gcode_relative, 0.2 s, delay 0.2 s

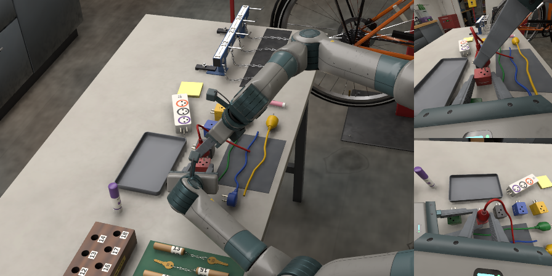R 681 -283 97, 53 -25 -81, -43 -90 0, 35. L 691 -265 35, 0 -88 -47, -100 0 0, 49. Camera 458 959 1189, 13 -76 -64, -99 -12 -6

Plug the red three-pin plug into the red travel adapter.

T1 G91 G1 X-0.5 Y0.0 Z0.0 A-1.2 B-2.5 C0.3 S25.0
T2 G91 G1 X0.0 Y0.0 Z0.0 A0.0 B0.0 C0.0 S39.1
